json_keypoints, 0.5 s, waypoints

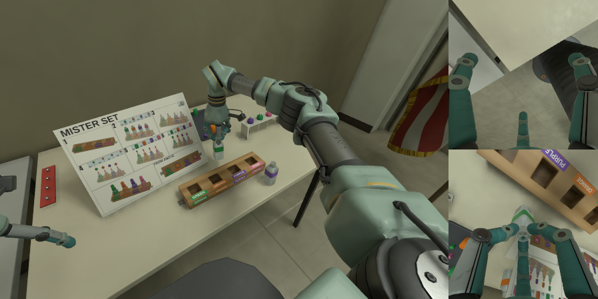R 626 -337 133, 1 0 -100, -10 99 -1, 16, tips 0 -16 146, 14 8 146, -14 8 146. L 399 200 210, 0 0 -100, 0 -100 0, 142, tips 0 82 147, 71 -41 147, -71 -41 147. Base. Camera 100 -45 582, 66 -40 -64, -52 -86 0
{"right": {"points": [625.3, -336.3, 253.1, 627.8, -354.8, 133.2, 624.1, -319.0, 133.0], "thumb": [0.0, -16.5, 146.1], "index": [13.9, 7.9, 145.6], "middle": [-13.6, 7.7, 145.9]}, "left": {"points": [398.9, 199.4, 330.3, 398.7, 118.5, 210.2, 398.4, 280.6, 210.3], "thumb": [0.0, 82.0, 146.6], "index": [71.1, -41.0, 146.5], "middle": [-71.1, -41.0, 146.5]}, "base": [0.0, 0.0, 0.000]}

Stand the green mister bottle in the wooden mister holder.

{"right": {"points": [528.6, -191.3, 278.6, 532.9, -201.3, 158.7, 523.8, -181.8, 158.6], "thumb": [0.0, -8.1, 142.5], "index": [2.7, 2.0, 140.1], "middle": [-2.5, 0.9, 139.9]}, "left": {"points": [398.9, 199.9, 330.1, 398.8, 118.9, 210.1, 398.6, 281.0, 210.2]}}
